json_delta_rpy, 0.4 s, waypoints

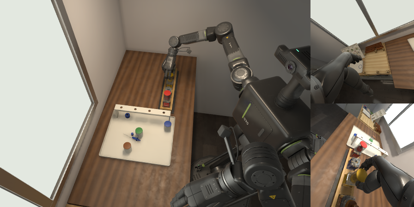R 234 -613 154, 0 0 -100, 65 76 0, 37, tips 15 20 124, 24 72 125, 5 72 125, -10 43 56, -22 42 51. L 478 234 560, 0 0 -100, -100 0 0, 96, tips 15 12 123, 21 -106 124, 4 -106 125, -13 -107 122, -28 -104 102. Base. Camera 618 339 1154, -17 -59 -79, -96 28 0

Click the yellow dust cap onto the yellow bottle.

{"right": {"position": {"x": -1.0, "y": 1.0, "z": -11.6}, "rotation": {"roll": 0.0, "pitch": 0.1, "yaw": 0.0}, "grip": 0.23, "thumb": {"thumb_x": 2.9, "thumb_y": 30.3, "thumb_z": -9.7}, "index": {"index_x": -1.9, "index_y": -16.0, "index_z": -3.9}, "middle": {"middle_x": 0.2, "middle_y": -15.1, "middle_z": -5.0}, "ring": {"ring_x": -0.1, "ring_y": 0.3, "ring_z": -0.2}, "little": {"little_x": 0.6, "little_y": -0.8, "little_z": 0.3}}, "left": {"position": {"x": -0.4, "y": 1.2, "z": -0.1}, "rotation": {"roll": 0.0, "pitch": 0.1, "yaw": 0.0}}, "base": {"forward": -0.2, "left": 0.0, "turn_left": 0.0}}
